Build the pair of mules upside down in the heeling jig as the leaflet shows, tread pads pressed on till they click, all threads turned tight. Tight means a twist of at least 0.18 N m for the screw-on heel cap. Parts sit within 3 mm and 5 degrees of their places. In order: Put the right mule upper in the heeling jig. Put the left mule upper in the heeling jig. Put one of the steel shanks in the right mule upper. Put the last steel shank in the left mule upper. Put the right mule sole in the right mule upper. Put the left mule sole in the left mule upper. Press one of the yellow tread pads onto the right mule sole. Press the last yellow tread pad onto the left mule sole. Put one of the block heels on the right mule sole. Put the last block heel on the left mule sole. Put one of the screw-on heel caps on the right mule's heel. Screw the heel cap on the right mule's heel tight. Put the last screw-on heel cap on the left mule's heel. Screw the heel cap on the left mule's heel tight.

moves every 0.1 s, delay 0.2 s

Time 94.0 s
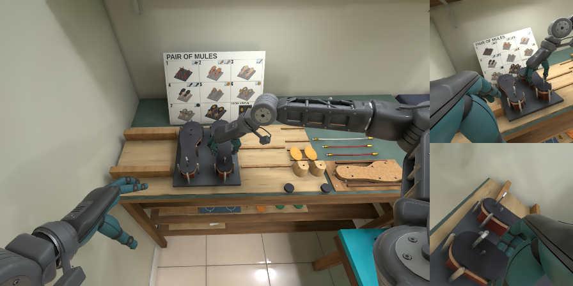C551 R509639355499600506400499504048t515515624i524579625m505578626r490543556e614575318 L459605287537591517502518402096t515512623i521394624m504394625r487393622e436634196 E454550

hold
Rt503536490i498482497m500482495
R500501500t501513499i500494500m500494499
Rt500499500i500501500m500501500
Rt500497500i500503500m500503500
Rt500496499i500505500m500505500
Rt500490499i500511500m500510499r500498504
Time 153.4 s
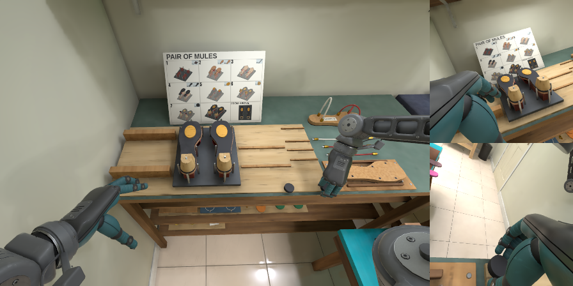C551 R598655328500600501451501413038t515520625i524572625m506573625r490540566e636553288 L459605287537591517502518402096t515512623i521394624m504394625r487393622e436634196 E454550

Rt500506500i500495500m500495500
Rt500506500i500495500m500495500
Rt500502500i500497500m500499500
Rt500507498m500498499r500500499
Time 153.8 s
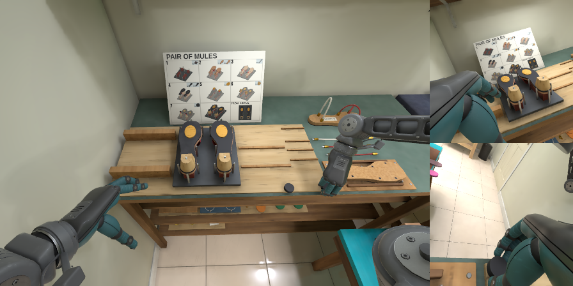C551 R598655328500600501451501413029t515522625i524566626m506567626r490540566e636553288 L459605287537591517502518402096t515512623i521394624m504394625r487393622e436634196 E454550

Rt501512497i499497499m500496498r500500497
Rt501515496i499495498m500495497
R500499499t501514497r500500497
R500494499i499493498m499494498r500500497
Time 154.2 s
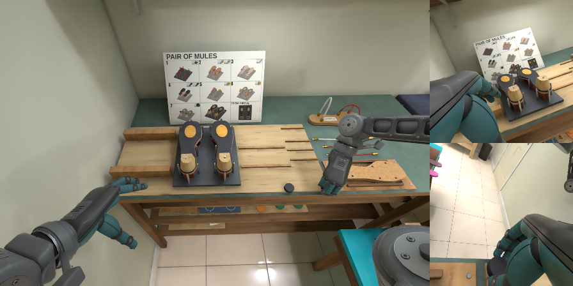C551 R598655328500600501451501413027t515523625i524565626m507566625r490540565e636553288 L459605287537591517502518402096t515512623i521394624m504394625r487393622e436634196 E454550

R497487500500499500500m499493498
R492480502500498500500r500500497
R481477503500495500500
R469476503500491500500r500501497
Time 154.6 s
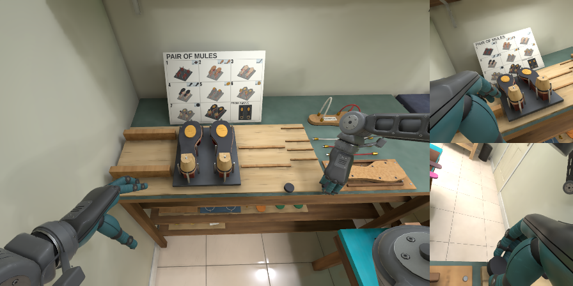C551 R597652328500600501452501412026t515524624i524565625m506566625r490540561e636552287 L459605287537591517502518402096t515512623i521394624m504394625r487393622e436634196 E454550

R458477504500487500500
R451478505501485500500
R448480506501484500500r500501498
R446482505500484500500
